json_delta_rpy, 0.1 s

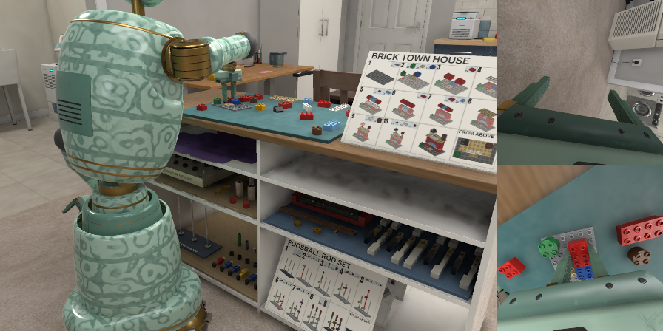R 616 39 819, 0 -1 -100, 97 -22 1, 31. L 18 392 362, -43 63 -64, -4 70 72, 110. Base. Camera -659 -1044 1148, 74 57 -36, 61 -79 -1

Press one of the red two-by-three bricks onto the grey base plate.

{"right": {"grip": 0.39}}
